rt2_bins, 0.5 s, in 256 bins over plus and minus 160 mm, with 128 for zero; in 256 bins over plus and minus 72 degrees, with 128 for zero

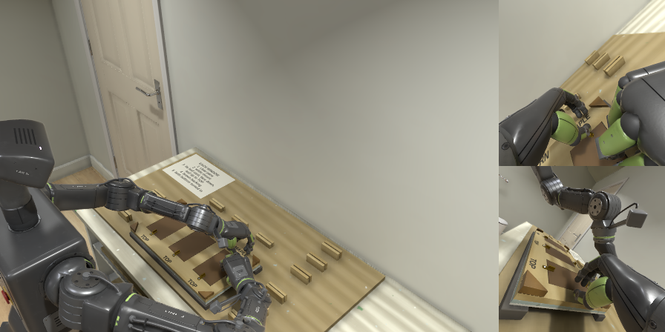R 472 -145 918, 23 58 -78, 29 72 62, 11, tips 15 34 124, 24 60 126, 6 60 125, -10 40 66, -21 39 59. L 562 -108 915, 10 -3 -99, -97 20 -10, 19, tips 16 -32 123, 24 -66 125, 6 -66 126, -10 -40 66, -22 -39 60. Base. Camera -116 -915 1977, 55 61 -57, 74 -67 -2

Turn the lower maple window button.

0 128 128 128 128 128 128 204 128 128 128 128 128 128 128 128 128 128 128 128 128 128 128 125 139 128 128 128 128 180 127 132 129 128 128 128 128 128 128 128 128 128 128 128 128 128 128 128
